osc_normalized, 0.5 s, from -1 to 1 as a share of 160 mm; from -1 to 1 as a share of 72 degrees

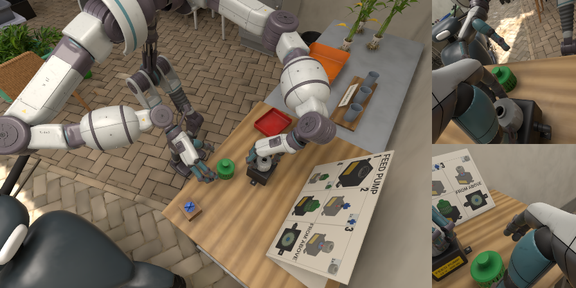R 545 -303 944, 52 44 -74, 64 -77 0, 108, tips 21 -6 153, 30 122 155, 6 122 154. L 710 -187 949, 0 1 -100, 81 59 1, 50, tips 21 -22 153, 30 -93 155, 5 -92 154. Base. Camera 820 -619 1674, -35 45 -82, 81 58 -3

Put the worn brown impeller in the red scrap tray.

[0.000, 0.000, 0.000, 0.000, 0.000, 0.000, -0.82, 0.000, 0.000, 0.000, 0.000, 0.000, 0.000, 0.000, 0.000, 0.000, 0.003, -0.009, 0.009, 0.001, 0.003, 0.638, 0.41, 0.002, -0.011, 0.000, 0.004, 0.018, -0.005, 0.004, 0.015, -0.001, 0.000, 0.000, 0.000]
